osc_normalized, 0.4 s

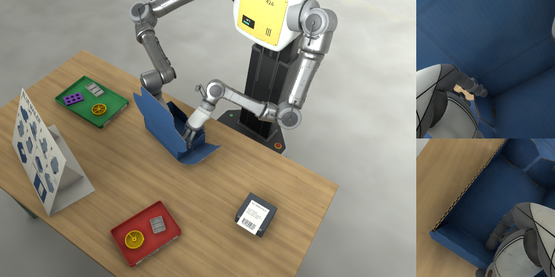R 570 -177 835, -6 -43 -90, 13 89 -43, 16, tips 16 29 122, 17 76 122, 7 47 75, -11 45 67. L 572 31 876, 8 1 -100, -100 -3 -8, 104, tips 8 12 132, 25 -109 136, 7 -126 131, -11 -106 131. Base. Camera 1223 615 2052, -47 -36 -81, -65 76 4

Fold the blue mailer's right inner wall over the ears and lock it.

[0.005, -0.009, 0.005, 0.152, -0.025, 0.004, 1.00, 0.001, 0.030, -0.008, 0.002, -0.022, -0.002, 0.000, 0.000, -0.013, 0.000, 0.000, -0.006, -0.001, -0.003, 0.001, 0.000, 0.000, 0.000, -0.90, 0.000, 0.000, 0.000, 0.000, 0.000, 0.000, 0.000, 0.000, 0.000, 0.000, 0.000, 0.000, 0.000, 0.000, 0.000]
